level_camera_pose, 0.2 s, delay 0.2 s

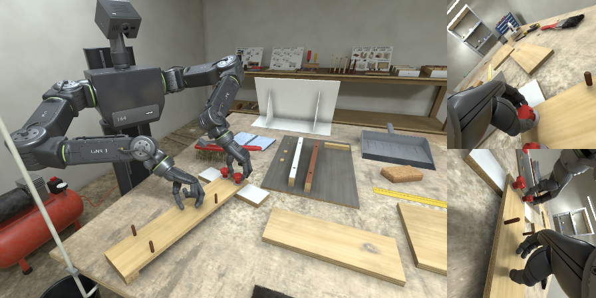R -109 431 513, 11 89 -44, 98 -2 22, 28, tips 12 19 104, 20 60 105, 6 60 105, -8 34 56, -18 33 50. L 37 415 634, 0 100 0, -89 0 45, 22, tips 13 -21 104, 20 -55 105, 5 -55 105, -8 -34 52, -18 -33 47. Base. Camera 476, -1 45 89, 100 3 0
R473608378511589456598498522028t500500500i500500500m500500500r500500500l500500500 L509604408500600500411500545022t500500500i500500500m500500500r500500500l500500500 B500500500

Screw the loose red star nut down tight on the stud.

R472609378510589456598500522030i502502502 L509604408500600500415500553007t503470488i498516494m499516493r500500496l500499497
